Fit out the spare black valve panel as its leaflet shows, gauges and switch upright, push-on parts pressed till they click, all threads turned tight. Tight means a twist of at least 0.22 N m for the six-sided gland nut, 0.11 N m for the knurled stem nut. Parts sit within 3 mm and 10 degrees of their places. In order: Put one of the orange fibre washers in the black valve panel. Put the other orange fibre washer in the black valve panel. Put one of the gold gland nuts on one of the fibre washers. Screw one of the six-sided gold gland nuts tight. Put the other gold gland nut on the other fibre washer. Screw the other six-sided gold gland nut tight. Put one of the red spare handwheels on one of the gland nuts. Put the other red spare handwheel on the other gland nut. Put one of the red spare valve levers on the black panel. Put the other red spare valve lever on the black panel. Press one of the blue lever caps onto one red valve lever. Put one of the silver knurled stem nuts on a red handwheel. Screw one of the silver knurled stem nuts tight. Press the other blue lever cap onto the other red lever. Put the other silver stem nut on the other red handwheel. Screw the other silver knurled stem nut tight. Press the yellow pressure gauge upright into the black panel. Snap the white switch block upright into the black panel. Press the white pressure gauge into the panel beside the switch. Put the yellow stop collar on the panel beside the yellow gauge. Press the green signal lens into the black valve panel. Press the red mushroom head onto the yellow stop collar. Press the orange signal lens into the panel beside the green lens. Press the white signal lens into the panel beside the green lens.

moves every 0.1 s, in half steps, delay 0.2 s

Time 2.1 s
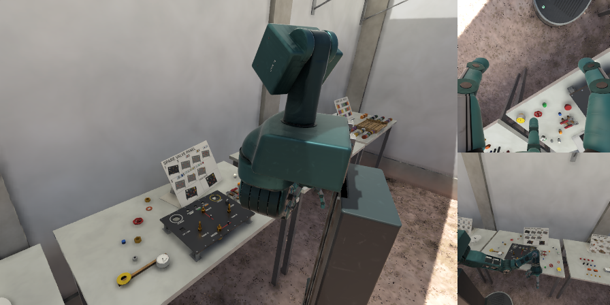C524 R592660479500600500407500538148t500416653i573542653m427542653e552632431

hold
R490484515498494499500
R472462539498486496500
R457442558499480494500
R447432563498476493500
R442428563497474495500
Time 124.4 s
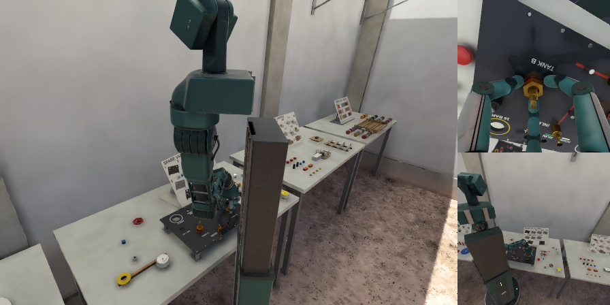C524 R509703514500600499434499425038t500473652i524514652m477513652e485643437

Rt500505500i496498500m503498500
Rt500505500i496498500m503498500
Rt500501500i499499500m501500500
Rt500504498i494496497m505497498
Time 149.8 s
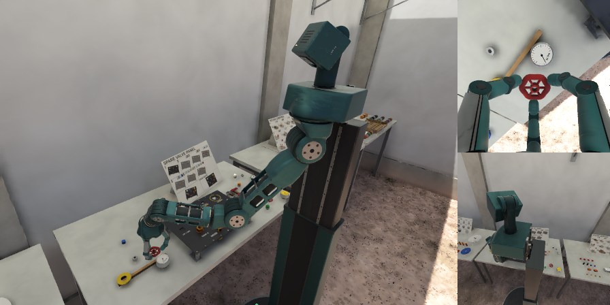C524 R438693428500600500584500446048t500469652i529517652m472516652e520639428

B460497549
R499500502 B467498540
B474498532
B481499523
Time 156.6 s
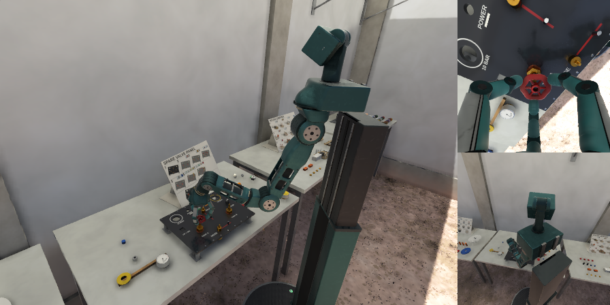C524 R474689479500600500572500430047t500471652i530517652m472516652e549652469

R500510500i485492495m516496495
R500512500i485492495m516496495
R500512500i485492495m516496495
R500512500i485492495m516496495
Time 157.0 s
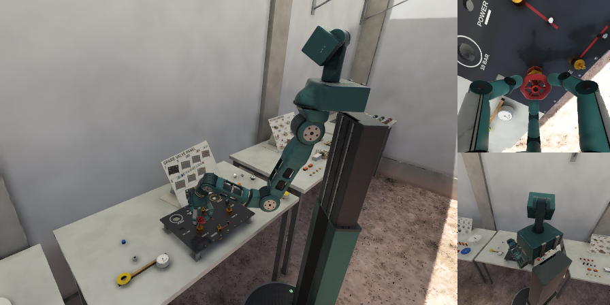C524 R473692479500600500573500432048t500471652i530517652m472516652e550652469

R500510500i485492495m516496495
R500510500i485492495m516496495
R500512500i485492495m516496495
R500510500i485492495m516497495
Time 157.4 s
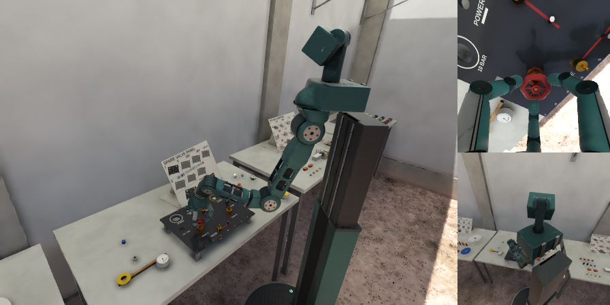C524 R473694479500600500573500432048t500471652i530517652m472516652e550653469

R500506500i485493495m516497495
Ri485493495m516497495
Ri484493495m516497495
Ri484493495m516497495
Rt500505499i490495497m511498497
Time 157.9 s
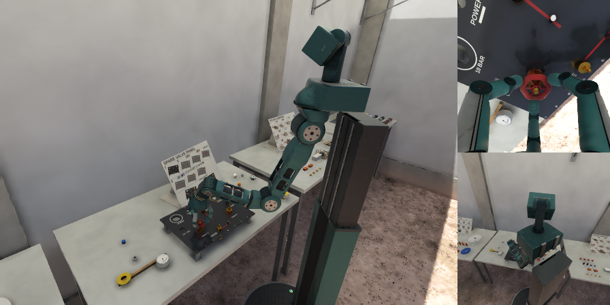C524 R473696479500600500573500432048t500471652i530517652m471516652e551653469

Rt500501500i497499500m503499500
Rt500499500i501500500m499500500
Rt500499500i501501500m499501500
Rt500498500i501501500m498501500
Rt500498500i502501500m498501500
Rt500496500i503502500m497502500
Rt500496500m498501500
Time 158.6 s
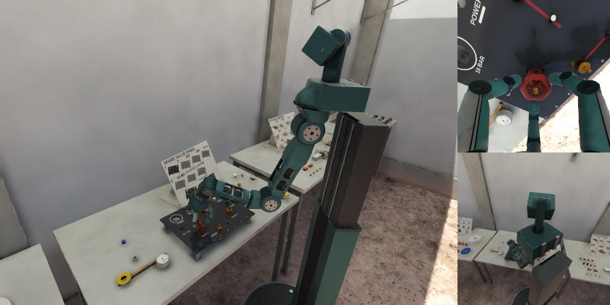C524 R473696479500600500573500432053t500468652i532518653m469518653e551653469

Rt500496500i501500500
Rt500497500
R502492501t500495500i501501500m497501500
R503468503i502501500
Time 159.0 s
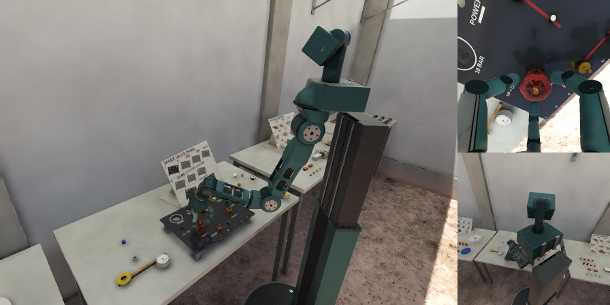C524 R473696479500600500573500432059t500464652i534520653m467519653e551653469

R512450510500504500500
R539454535500510500500
R565470560500518500500
R580486572500524500500
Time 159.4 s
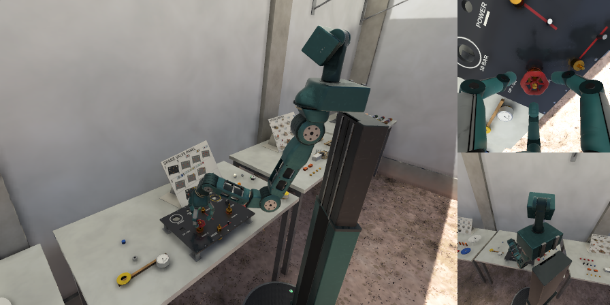C524 R475690480500600500573500431065t500459652i535520653m465520653e550653469

R585496573500526500500
R585502573501528498500
R580504572501530498500
R580506572501532498500
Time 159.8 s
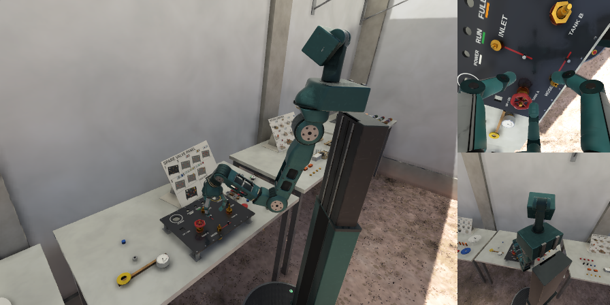C524 R492686496499600499559500419065t500459652i536521653m465520653e564656472

R583506572501534498500
R583504572501534498500
R580504572501536498500
R579504571501536498500
